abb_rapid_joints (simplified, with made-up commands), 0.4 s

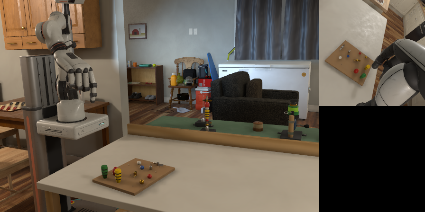R joints 52 3 99 13 67 -79, 476 -355 311, -2 1 -100, 100 -7 -2, 67, tips 22 5 176, 22 127 178, 9 62 106, -14 57 94, -30 55 84. Torso joints 522. Base. Camera 1373 -1321 535, -48 85 -21, 88 48 -3
MoveAbsJ [52.2,3.0,99.1,13.4,66.9,-79.2], v10, fine, tool0;
g_MoveTo 67.4;
Set_thumb [21.7,5.4,176.4];
Set_index [21.8,126.5,178.0];
Set_middle [8.7,61.7,105.8];
Set_ring [-14.2,56.8,93.6];
Set_little [-30.4,55.5,84.5];
Set_torso [521.6];
Set_base [0.0,0.0,0.0];

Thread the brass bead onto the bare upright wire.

MoveAbsJ [44.2,11.0,96.8,12.3,48.6,-55.0], v300, fine, tool0;
g_MoveTo 42.0;
Set_thumb [21.7,23.0,172.6];
Set_index [21.8,106.6,167.2];
Set_middle [8.8,61.7,105.7];
Set_ring [-14.6,57.3,93.6];
Set_little [-29.9,55.5,84.3];
